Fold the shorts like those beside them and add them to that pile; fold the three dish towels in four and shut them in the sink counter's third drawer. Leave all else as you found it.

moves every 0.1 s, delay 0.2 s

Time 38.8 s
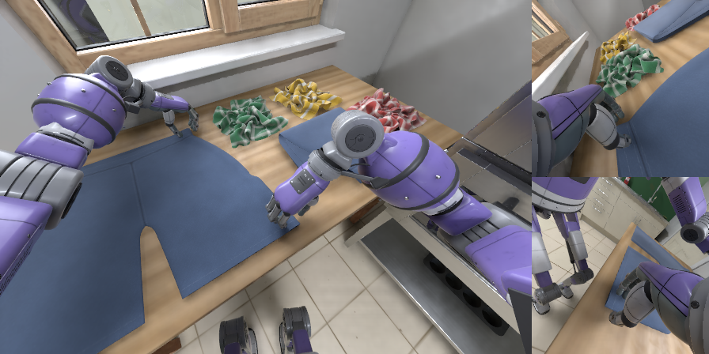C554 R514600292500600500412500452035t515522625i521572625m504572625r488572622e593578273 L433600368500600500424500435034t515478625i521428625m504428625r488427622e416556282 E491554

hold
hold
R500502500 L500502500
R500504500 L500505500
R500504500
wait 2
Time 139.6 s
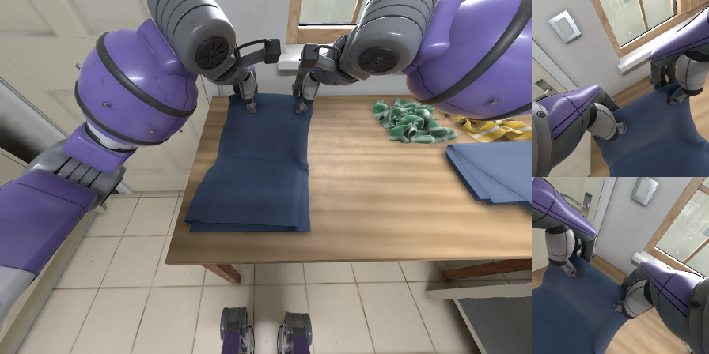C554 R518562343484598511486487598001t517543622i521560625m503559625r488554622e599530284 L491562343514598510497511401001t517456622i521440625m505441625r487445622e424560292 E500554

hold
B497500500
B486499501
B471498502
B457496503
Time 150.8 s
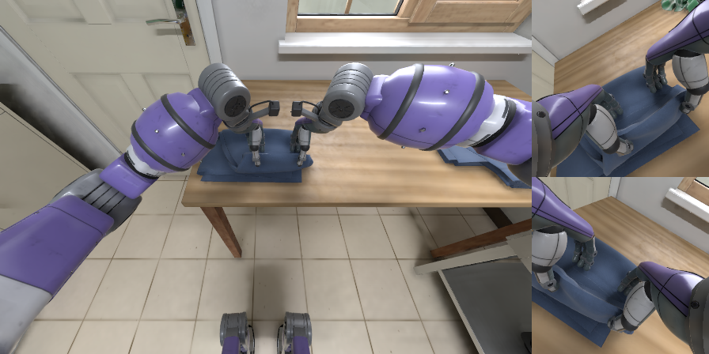C554 R521596337486596476492523597054t515512624i521581625m504582625r487582621e596541285 L494596336514596475492476403054t515488624i521419625m504419625r487418621e426572286 E500554

R501500488 L500500488
R500500488 L500500488
R500500488 L500500488
R500500488 L500500488
R500500488 L500500488
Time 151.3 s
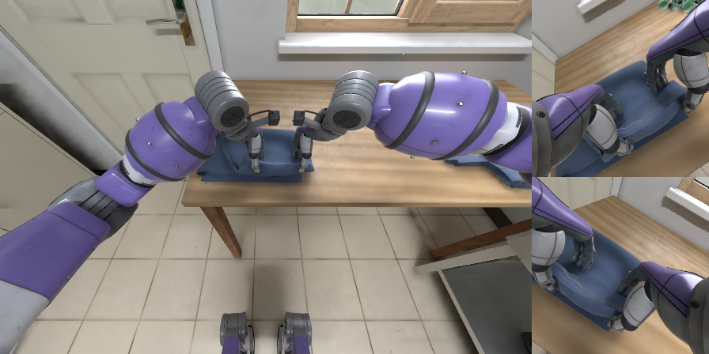C554 R521596330486596476492523597054t515513624i521581625m504582625r487582621e598542283 L494596329514596475492476403054t515488624i521419625m504419625r487418621e424574284 E500554

R500501487 L499501488
R501501487 L499501488
R501501488 L500500488
R500500488r500499500 L500500488
R500500488 L500500488
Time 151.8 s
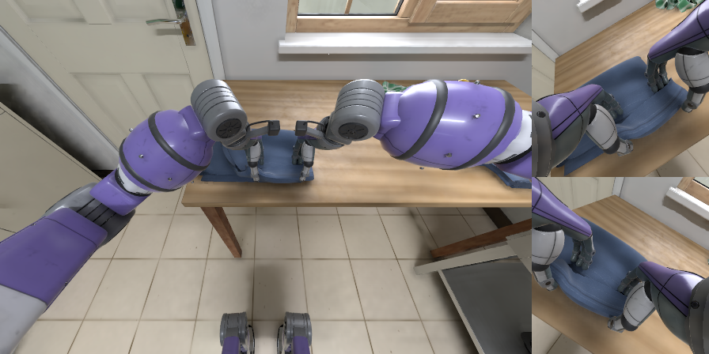C554 R522596323486596476492523597055t515513624i521582625m504582625r487582621e601542281 L493596322514596475492476403054t515488624i521419625m504419625r487418621e423576281 E500554

R500500488m500499501 L500500488
R500500488e502497498 L500500488
R500500490 L499501490
hold
L500500499
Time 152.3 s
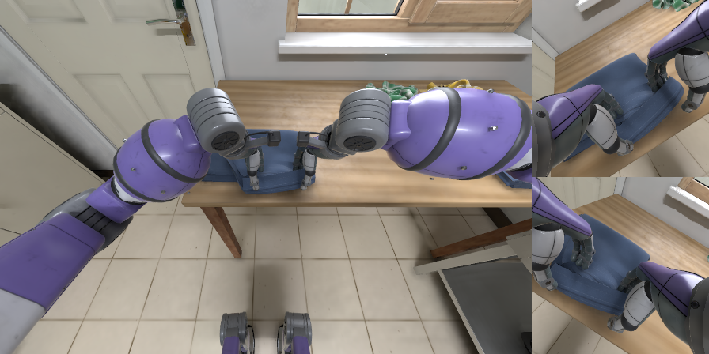C554 R521596318486596476492523597054t515512624i521582625m504581626r487582621e602542279 L493596317514596476492476403054t515488624i521418625m504419625r487418622e422577279 E500554

Rm500500499
hold
R500500498499499500500r500500501 L500500498499500500500e497496502
R500500494498499500500 L500500494498501500500e495494503
R501500491497499500500 L500500491497502500500e494494502
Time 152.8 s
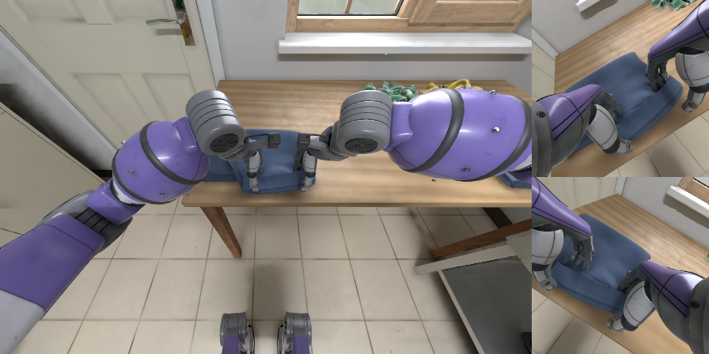C554 R522596317486596475491524597054t515512624i521582625m504581625r487582622e602542279 L493596316514596474492475403054t515488624i521418625m504419625r487418622e421577280 E500554

R501501490496498500500 L500501490496502500500e495495502
R500501490496498500500 L500500490496502500500e495494502
R500501490496499500500r500499499 L500500490496501500500e495494502
R500500490496499500500 L500501490496501499500e495494502
R501500490496498500500 L500501490496502499500e495495501
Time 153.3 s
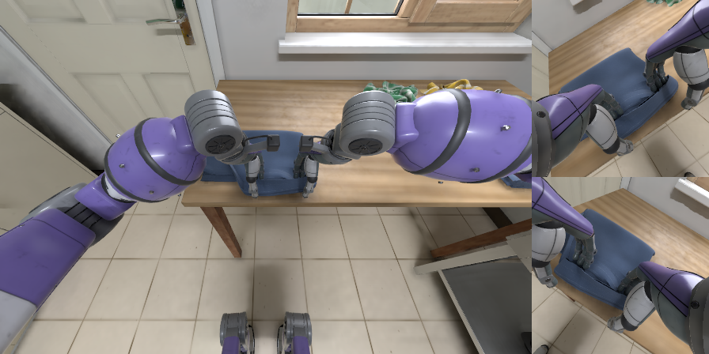C554 R522596312487594469489529595054t515512624i521582625m504581625r487582622e603542279 L493596311513594469489470405054t515488624i521418625m504419625r487418621e418574281 E500554

R501500490497498500500 L501500490497502500500e497497501
R500501490 L501501489e498499499
R500501489 L500502488499500500500m500499501e497500498
R500501488 L499501489e495499498
R500501488 L500501489e495497500
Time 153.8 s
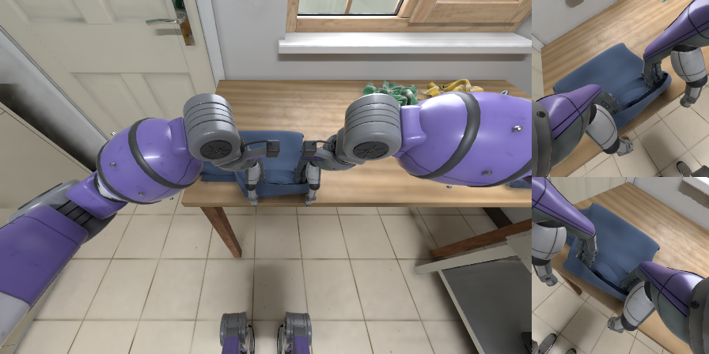C554 R522596306488593465486533593054t515512624i521582625m504581625r488582621e604541277 L493596305513593465487466407054t515488624i521419625m504419625r487418622e416572281 E500554

R501501488 L500501488m499499500e495495500
R501501488 L500501488e496497500
R501501488 L500500489e498499499
R500501489499500500500 L500501489499500500500e499500499
R500500490497500500500m500500501 L500500489497501500500m500501499e499497501
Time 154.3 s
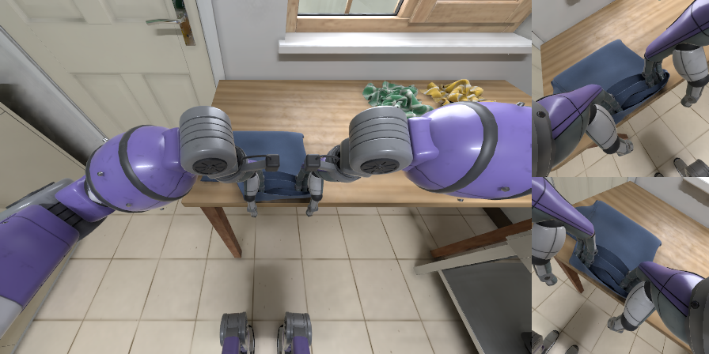C554 R522596300488593465486533593055t515512624i521582625m504581625r488582621e606542276 L493596299513593465487466407055t515488624i521419625m503418626r487418622e414571281 E500554

R500500490496499499500 L500500490496501501500e499495503
R500500490496499499500r500500501 L500500491496501501500e499493504
R500501490495499499500 L501501490496501501500m501500500e498493504
R500501490495499500500 L501501490495501500500e498494503
R500500490496499500500 L500500490495501500500e498494503
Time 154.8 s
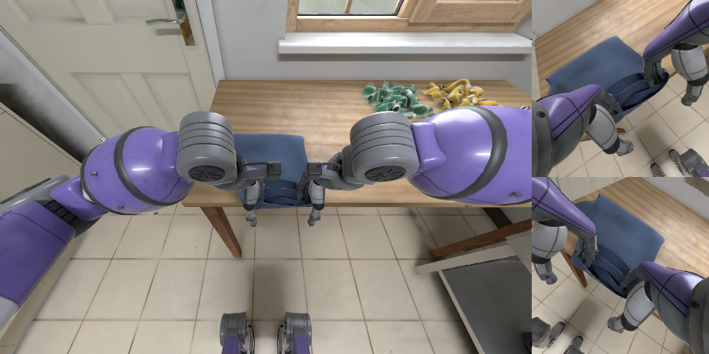C554 R522597294489591459486539591055t515512624i521582625m504582626r488582622e606542276 L493596294511591459486461409054t515488624i521419625m504419625r487418622e413568282 E500554

R500500490496499499500m500499499 L500500491496501501500e498494503
R500495493496499499500r500499499 L499495493496501501500e498489506
R502486498496499500500 L498487498496501501500m500500501e497481509
R503480502496500500500 L497480503496500501500e498478511
R504477504496500499500r499500500 L497477504496500500500e498478510
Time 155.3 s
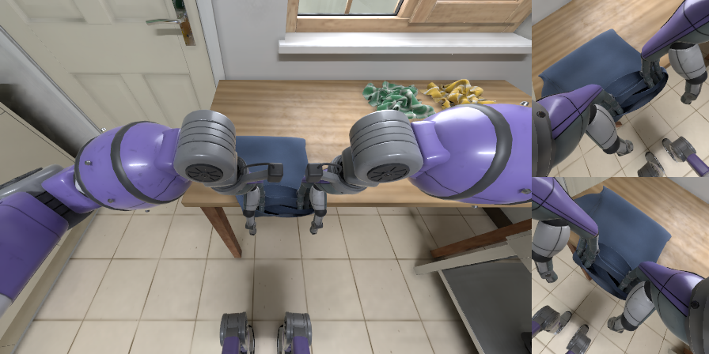C554 R523593290491587452484546587054t515512624i521582625m504581625r488582621e606540276 L493593290509587452485453413054t515488624i521418625m504418625r487418622e412563285 E500554

R503483503497500499500 L497483503497500500500e498483507
R501491502
R500498500 L499498500
Rr500499500
L500500500
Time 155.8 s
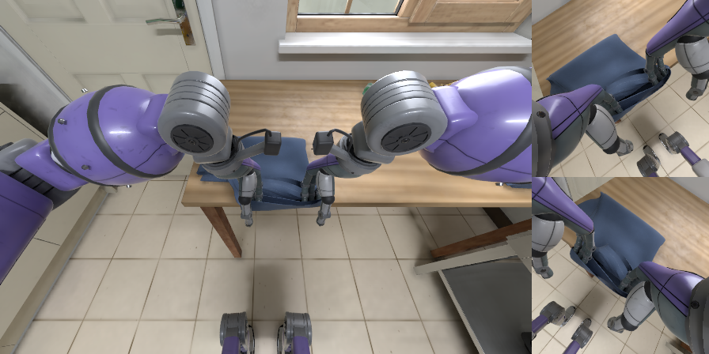C554 R524587291491586449485549586055t515512624i521582625m504581625r487582622e606537277 L492587291509585449485450414054t515488624i521418625m504419626r487418622e411556288 E500554

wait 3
R507497515503499499500r500499500 L488497515503501501500
R513494530506499498500 L477495530506501502500
R515493537507499498500 L471493538507501502500
R516494537507499498500 L470494537507501502500m499500499r499501500
R517494538507500498500i500498500e501493499 L470494538507500502500
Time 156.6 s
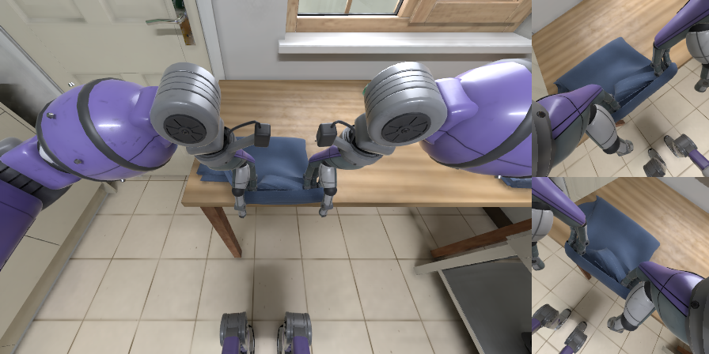C554 R527585299493588454484545588055t515512624i521582625m504581625r488582622e606536276 L486585299507588453485455412054t515488624i521418625m505419626r488418622e406553285 E500554

R517494537508500498500 L470493538508500503500
R516493537508499498500r499499500 L470493538508501503500m500499500
R516494537508499498500 L471494537507501502500
R515493538508499498500 L471494538508501502500
R515494536507499498500i500501500r500501500 L471494537508501502500e491490494
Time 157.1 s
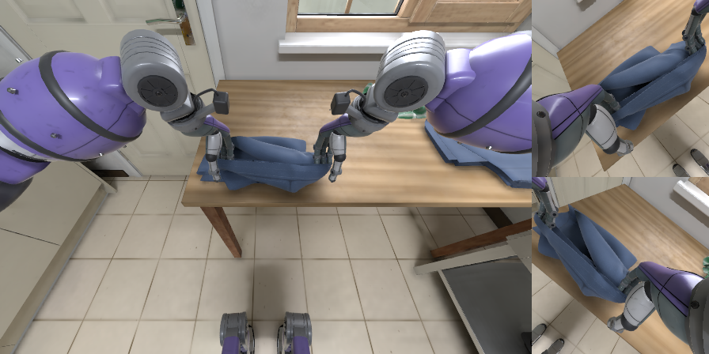C554 R536582321497594467484532593054t515512624i521581625m504581625r487581622e607533276 L469582321503594466484467407054t515488624i521418625m504419625r488418622e399548281 E500554

R515494536507499498500 L471493536508501502500
R515494537508499497500 L471493537508500502500r499500500
R514494536508499497500 L472494536508501502500
R514494534508499498500e496495505 L473494535507501502500
R509496521e498497502 L483496522505500502500
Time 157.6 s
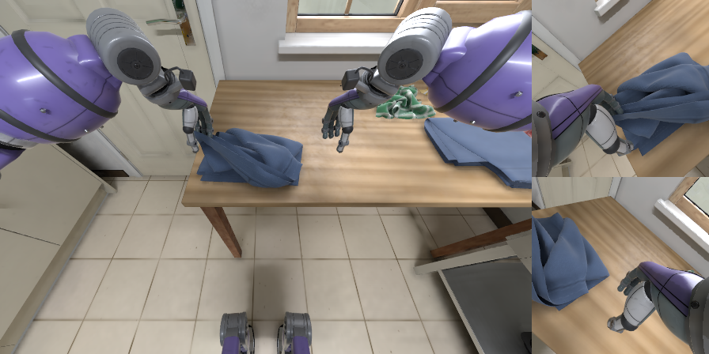C554 R544579341502598479483521596054t515512624i521581625m504581625r487582622e605533278 L454579341499598479483479404054t515488624i521418625m504418625r487418622e395545279 E500554

R504499508e500499500
R501500501501500500500 L500500500r501500500
L500502499500500500500
hold
hold
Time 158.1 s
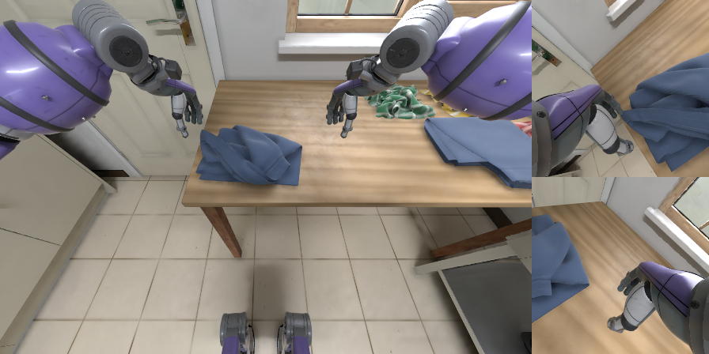C554 R547578347503599483483517597054t515512624i521581625m504581625r487582622e604532279 L449578347497599483483483403054t515488624i521418625m504418625r487418622e395544279 E500554

hold
hold
hold
hold
hold
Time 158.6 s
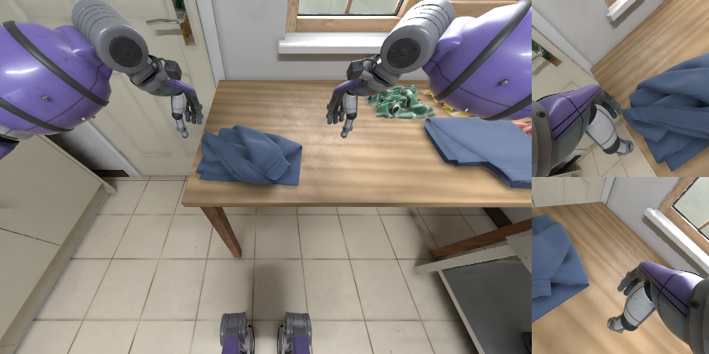C554 R547578347503599484483517597054t515512624i521581625m504581625r487582622e604532279 L449578347497599483483483403054t515488624i521418625m504418625r488418622e395544279 E500554

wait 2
R485499497498506501500t500499500m500501500r500501500 L502500503497505500500r500499500
R471499495496512502500t500498500i500501500m500502500r500502500 L505501506495510501500t500501500i500499500m500499500
R464499494494515502500 L506502507494512501500
R465499494494515502500t500498500i500502500m500502500 L505503507494511501500r500499500
R466499494494515502500r500501500 L505502507494511501500t500501500
R465499494495515502500t500498500i500502500m500502500r500502500 L506502507493512501500t500501500i500499500m500499500r500499500
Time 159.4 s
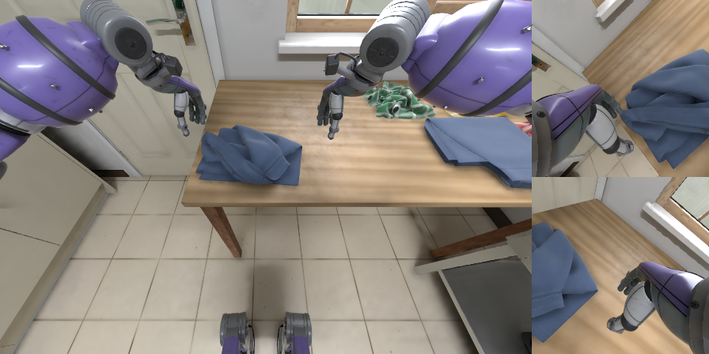C554 R535578344497597477498523597057t515511624i521582625m504583625r487584622e596532286 L451579349494597477471476407056t515488624i521418625m504418625r488418622e400544283 E500554

R465499494495514502500e473496518 L506502507494512501500r500499500
R465499493494514503500t500498500i500502500 L506501507494511501500t500502500i500499500m500499500r500499500
R466499493494515503500 L505502506494511502500r500499500
R466500494495515502500 L506502506494512502500i500499500m500499500r500499500
R465502495496514503500 L506502507494511501500r500499500
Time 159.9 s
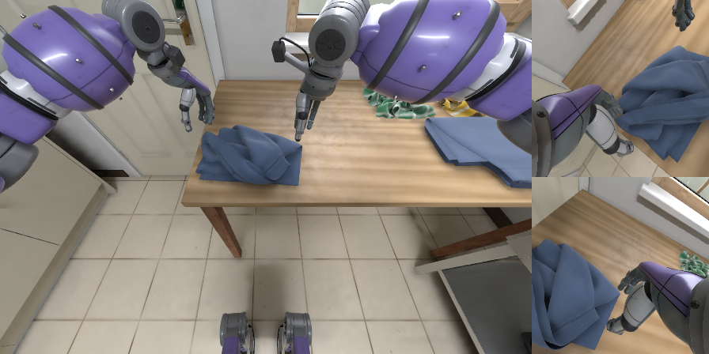C554 R516577341485594470523533592062t515509624i521585625m504585625r487585622e582531295 L454579352486593467453465419058t515490624i521417625m504417625r487416622e408542290 E500554

R463504495496515504500 L506502507494511501500i500499500m500498500r500499500
R464505496497515504500e470502510 L505502506494511501500i500499500r500499500
R463505497497515504500e471502508 L506502506494512501500t500501500i500499500r500499500
R463504497497515505500e471502507 L506502506494512501500i500499500r500499500
R464505496497515505500e470505506 L506502506495510502500
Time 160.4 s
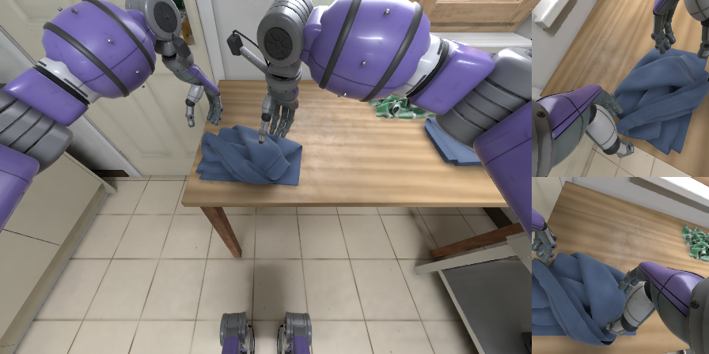C554 R497578338471591469545541580062t515508624i521585625m504585625r487586622e566533301 L456581355476589461438455435060t515491624i521415625m504415625r487415622e419540296 E500554

R464505496498515504500 L504501504497506501500
R465505496498514504500
R477503497499509503500
hold
hold
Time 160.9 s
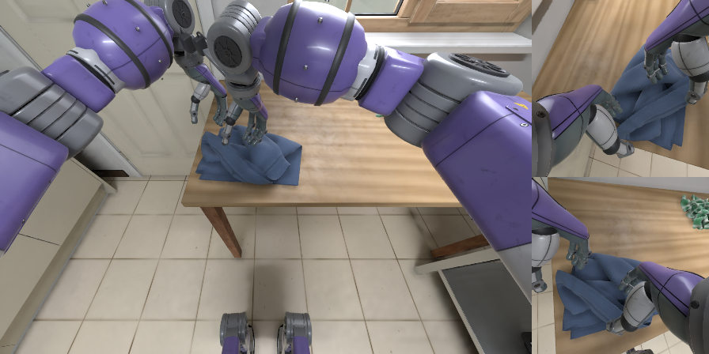C554 R478581336457586474560549563062t515508624i521585625m504585625r487586622e552536303 L458581357470586458432450446061t515491624i521415625m504415625r487414622e426538299 E500554

hold
hold
hold
L499500500
L499500501
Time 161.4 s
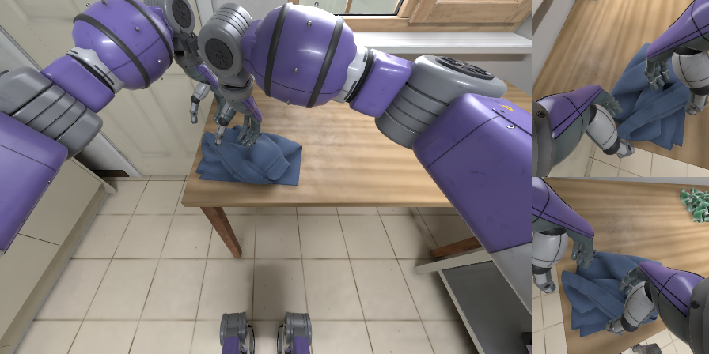C554 R477581336456586475560549563062t515508624i521585625m504585625r487586622e552536303 L458581357470586459432451446061t515491624i521415625m504415625r487414622e426538299 E500554

hold
hold
hold
R500504500 L500504500
R500508500 L500508500
R500510500 L500510500
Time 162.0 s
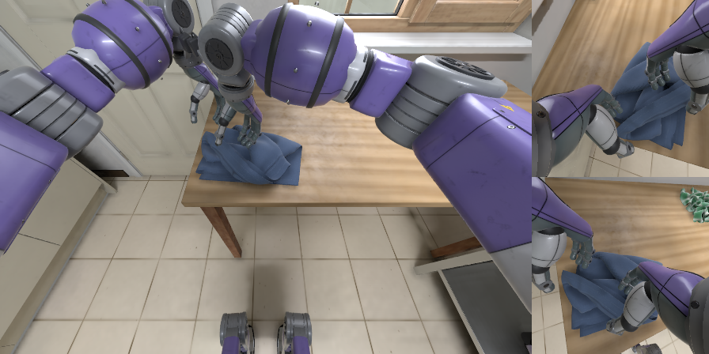C554 R477581336456586475560549563062t515508624i521585625m504585625r487586622e552536303 L457582357470586459432451446062t515491624i521415625m504415625r487414622e426538299 E500554

R500509500 L500510500
R500510500 L500510500
R500510500 L500510500
R500510500 L500509500
R500510500 L500509500
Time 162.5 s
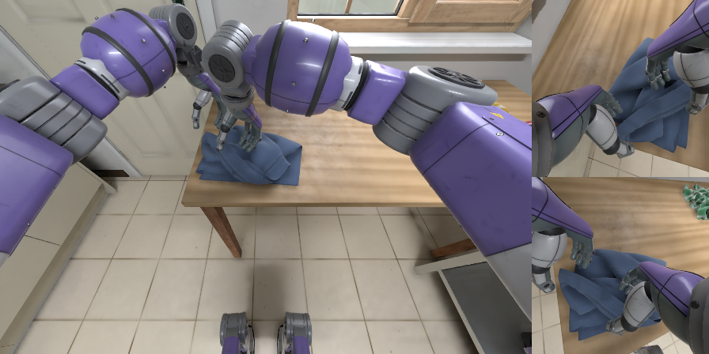C554 R477587336456586475560549563062t515508624i521585625m504585625r487586622e552539303 L457587357470586459432450446062t515491624i521415625m504415625r487414622e426541299 E500554

R500510500 L500509500
R500509500t500501500r500498500 L500509500t500499500i500502500m500502500r500502500
R500506500t501505500i500497500m500499500r500494500 L500506500t501495500i500503500m500501500
R499503499t500503500i500498500m500498500r500498500 L500503499t500497500i500502500m500502500r500502500
R499501499t500505500i500497500r500496500 L499501499t500496500i500502500r500502500
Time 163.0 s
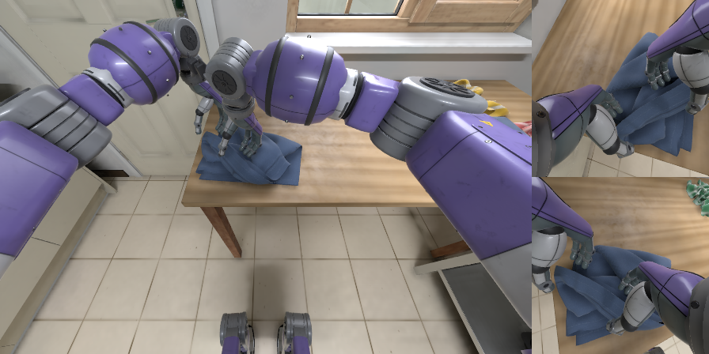C554 R477591337456586475560549563061t515509624i521585625m504585625r487583622e552541303 L457591357470586459432450446059t515490624i521416625m504416625r487416622e426543298 E500554

R499501499t501512499i500493500m500496500r500497500 L499501499t501489499i500506500m500504500r500504500
Rt500502500i500496500m500496500r500498500 L499502499t500498500i500503500
R499502499t500506500i500496500r500496500 Lt500494500i500504500r500504500
Rt499498500r500499500 L499501500t499502500r500502500
R499502499t500502500i500498500r500496500 L499501500t500498500r500504500
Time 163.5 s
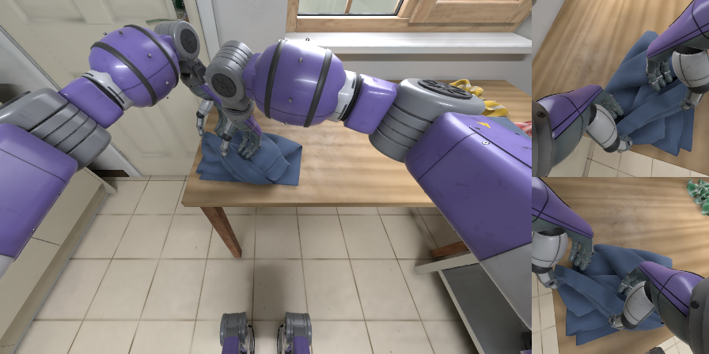C554 R476592336456586475560549563047t515517624i521579625m504580625r487579622e552542302 L457592357470586459432451446047t515483624i521421625m504420625r487420622e426544298 E500554

Rt501509499i500494500m500497500r500496500 L499502499t501490499i500506500m500504500
R499501499t500502500i500496500m500496500r500497500 Lt500498500i500504500m500505500r500504500
R499501499m500496500 L499501499
R499502499t499499500i500498500m500496500r500498500 L499501499t499502500i500502500m500504500r500504500
Rm500496500 Lm500500501
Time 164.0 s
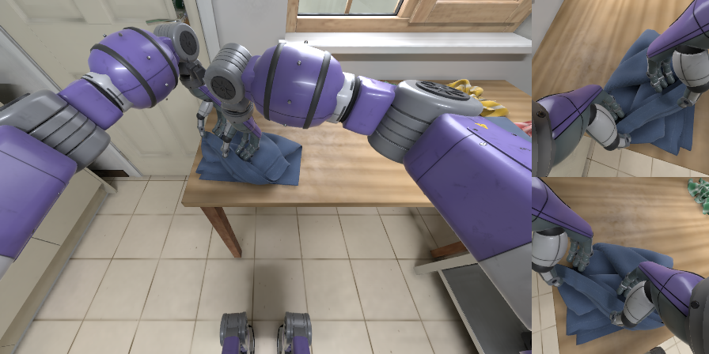C554 R476592336456586475560549563038t515522624i521573625m504576625r487574622e551542302 L457593356470586459432451446038t515478624i521427625m504424625r487425622e425544298 E500554

R499502500t500505499i500496499m500499500r500495500 L499501499t500492499i500505499m500501500r500504500
R499501500t500500501i500498500m500499500r500498500 L499502499t500500501i500502500m500502500r500502500
R499501499t500503500i500496500m500496500r500496500 Lt500498501i500503500m500505500r500504500
R499501499t500502501 L499501500t500499501m500505500
R499502499t500504500i500496500m500496500r500496500 L499501500t500495500i500504500m500505500r500504500
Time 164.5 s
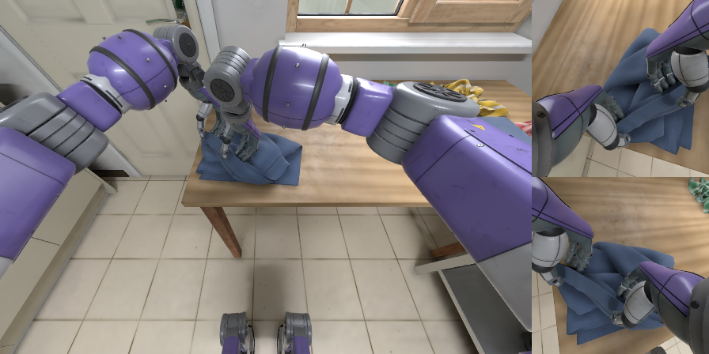C554 R475593335456586475560549563031t515524624i521569625m504571625r488569622e551543302 L456593356470586459432450446031t515476625i521431625m504429625r487431622e424545297 E500554

Rt500504500m500496500 L499501499t500498500i500501500m500502500
R499501499t500505499i500497500m500499500r500495500 L499501499t501492498i500504499m500502499r500504500
R499501499t500501500m500499500r500498500 L499501499t500498500i500502500m500502500r500502500
R499502499t500503500i500496500m500496500r500496500 L499502499t500496500i500504500m500505500r500504500
Rr500498500
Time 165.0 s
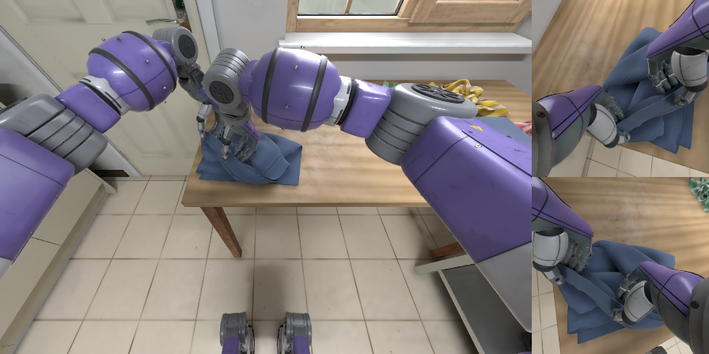C554 R475594335456586475560549563022t515529624i521565625m504568625r488564622e551543302 L456594356470586459432450446020t516469624i521435625m504433625r488435622e424545297 E500554

R499501499t500504500i500496500m500496500r500496500 Lt500496500i500504500m500505500r500504500
R499501499t500504500i500497500m500495500 L500501500t500499500i500501500m500501500r500504500
Rt500506499i500496499m500498500r500496500 L499502499t500491497i500504499m500502499r500504500
R500501500t502517494i500490496m500495498r500496500 Lt500499500i500501500m500502500r500501500
Rt503524490i499486495m500493497r500495500 Lt500495499i500502500m500502500r500502500
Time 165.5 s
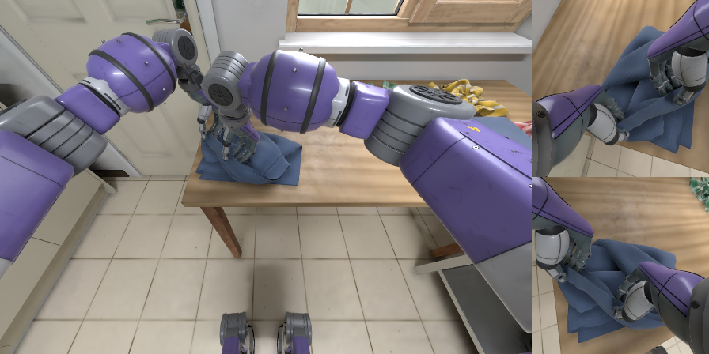C554 R475594335456586475560549563010t515535624i521559625m504561625r487559622e550544302 L455595355470586459432450446009t515464623i521440625m504438625r488442622e423545297 E500554

Rt502517493i499490497m500495498 Lt501490497i500506498m500503499
Rt502518492i499489496m500496499 Lt502478491i499512495m500506497r500502500
Ri500487495 Lt502480491i499512495m500507497r500502500
Rt503519491i500486494m501496498r500499500 Lt502481491i499512496
Ri499485494r500498500
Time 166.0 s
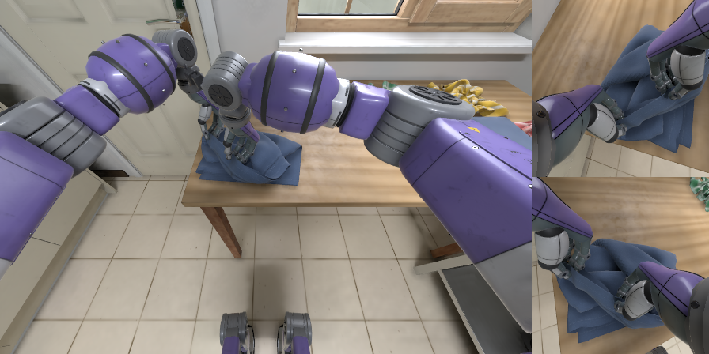C554 R475594335456586475560549563000t516543621i521556624m504556623r487555622e550544302 L455595355470586459432451446000t515456621i520443624m504444623r488444622e423546297 E500554

Rt503519491m500496499 Lt503481491i500514495m501504499r500501500
Rm500496499 Lt503480491r500502500
Rt503520491i500484494 Lm501505499
Rm500495499r500499500 Li499515494r500502500
Rt503521490m500495498r500498500 Lt503480490m500506498
Ri498484493m500494498 Li499516494
Rt504521490r500498500 Lr500501500
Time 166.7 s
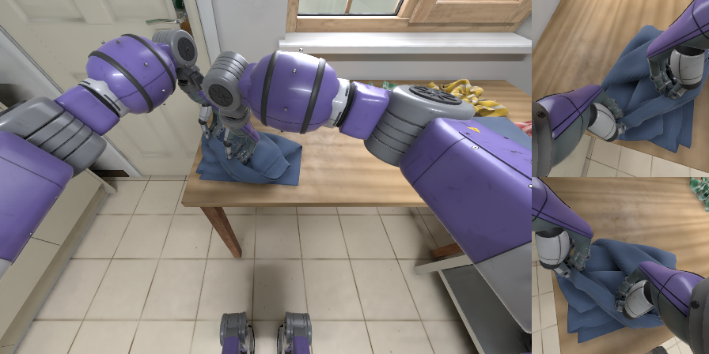C554 R475594335456586475560549563000t515544621i522555625m504555624r487553622e550544302 L455595355470586459432451446000t515455622i521443625m505445624r488447622e423546297 E500554

hold
Lt503479490
R500497500501499499500 L500497500501499499500
R502491501502497498500i497484493e500490502 L500492501502498498500e493495498
R502487502504495497500m501493497 L500488501503497496500i498516493m500507497r500501500
R503486502505494496500 L500486500504496496500
R503487502504495496500 L501487500504496496500
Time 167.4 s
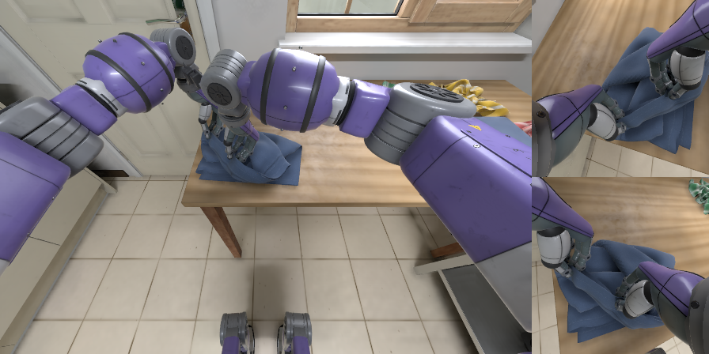C554 R475592335458588476559546566000t515545621i524553625m504555624r487551622e551540303 L455593355473587460432453444000t515455622i522443625m504445624r488448622e420544296 E500554

R503486502504495496500 L500486501504495495500
R503486502505495496500t503521490 L500486501504495495500
R502486502505494496500 L500486500504496495500
R502489502503496497500r500499499 L501489500503497496500
hold
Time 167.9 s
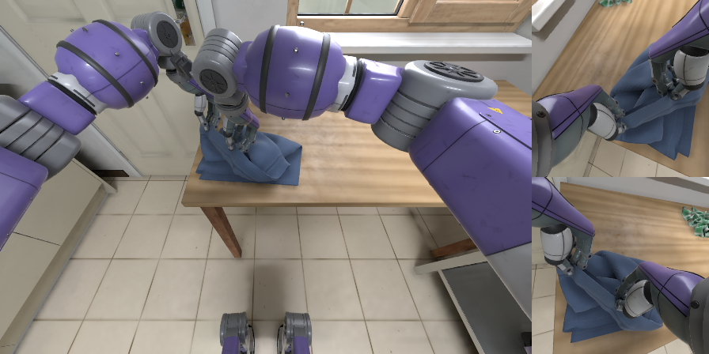C554 R477585336467592480555536575000t515545622i524553625m504555624r487551622e551535303 L456586356483592465433463435000t516454622i523444625m504445624r488449622e414544293 E500554

R501499500
hold
hold
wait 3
R507493506503496498500 L504492502502497498500
R515485512506492497500 L507485505504494497500
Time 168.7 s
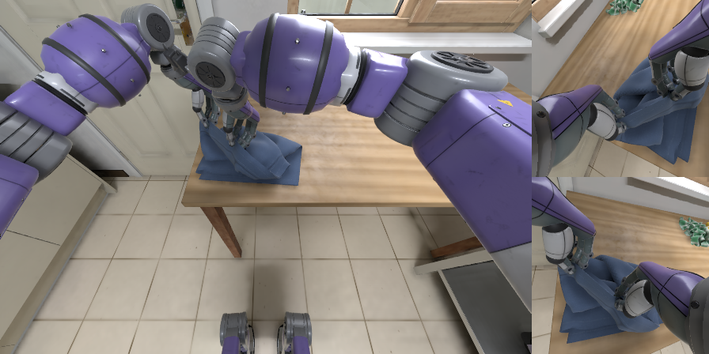C554 R477583337469593481554534577000t515545622i524553625m504555624r487550621e551534303 L456584356487593466434466433000t516454622i523444625m504445624r488448622e414544293 E500554

R519481514507491497500 L509481505506492496500
R519482514506491497500 L510481505506492496500
R518482514506491497500e516485498 L509481505506492495500
R518482514506491497500 L509481506506492495500
R519482514507491496500 L509482505506492496500
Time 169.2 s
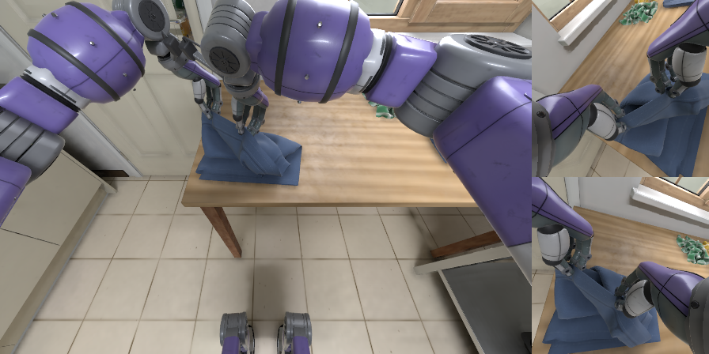C554 R486575343476596486545523586000t515545622i524553625m504555624r487550621e558528303 L461576358496596473440476424000t516454622i523444625m504445624r488448622e412542292 E500554

R519483514506492497500 L509482506505492496500
R520481514507492497500 L511481507506492496500
R521480514508492498500 L515480508507492496500e501494502
R523479514508492498500 L517479508508492496500e501493502
R523479514508492498500m500492497 L517479508508492497500
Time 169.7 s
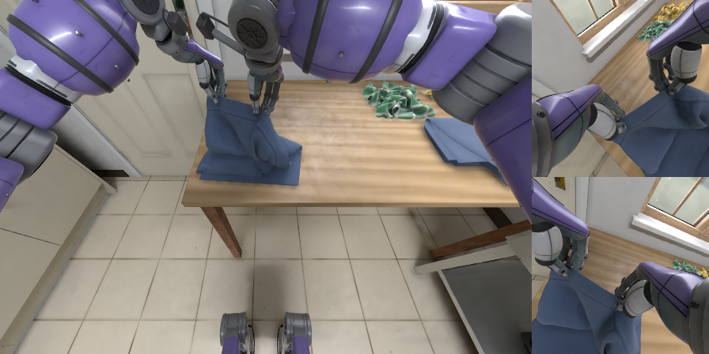C554 R495566351483598495531510595000t515545622i525553625m504555624r487550621e567523301 L468566362507598484450489414000t516454622i524444625m504445624r488448622e411541292 E500554

R523479514508492498500 L517479508508491497500
R523479515508492498500t503521489 L517479509508491497500
R523479515508492498500r500499500 L517479508508491496500
R523480514508492498500e521493490 L517480508508492497500
R522482513508493499500e520493490 L516483507507493497500
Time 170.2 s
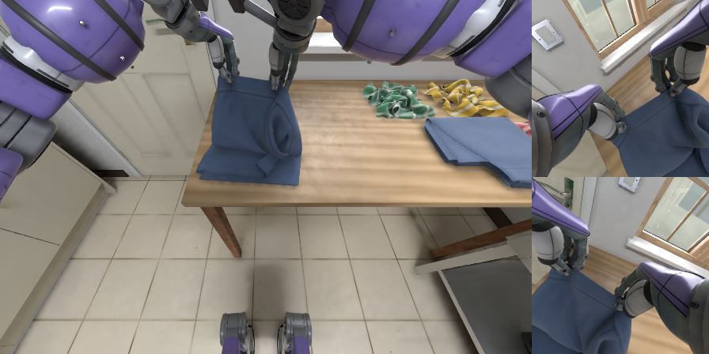C554 R507555359486599507516495599000t515545622i525553625m504555625r487550621e578520297 L478555366514599499464505407000t516454622i524444625m504445624r488448622e414537294 E500554

R520485512508494500500 L515485507507493498500
R520486512508494500500 L515486507507493499500
R519487511507494500500 L514487506507493499500
R519486511507494500500 L515487506507493498500
R519487510507494500500 L513488506507494498500t502480490
